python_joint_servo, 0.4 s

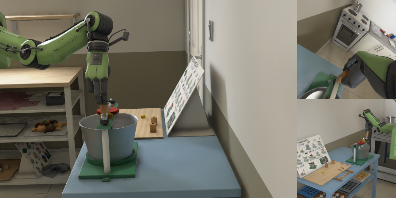R joints 65 51 45 -107 58, 473 -661 264, 4 25 -97, -25 -93 -25, 18, tips 15 29 124, 24 62 125, 7 63 125, -10 43 56. Torso joints 698. Base. Camera 375 -1943 571, 18 95 -24, 98 -19 -3
arm.servo_j([1.128, 0.895, 0.787, -1.874, 1.012])
arm.gripper.move(0.018)
arm.move_thumb(0.015, 0.029, 0.124)
arm.move_index(0.024, 0.062, 0.125)
arm.move_middle(0.007, 0.063, 0.125)
arm.move_ring(-0.010, 0.043, 0.056)
torso.move(0.698)
base.move(0.000, 0.000, 0.000)

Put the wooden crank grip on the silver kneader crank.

arm.servo_j([1.089, 0.893, 0.827, -1.880, 1.047])
arm.gripper.move(0.003)
arm.move_thumb(0.017, 0.047, 0.119)
arm.move_index(0.022, 0.052, 0.122)
arm.move_middle(0.007, 0.055, 0.122)
base.move(0.000, 0.000, -0.001)
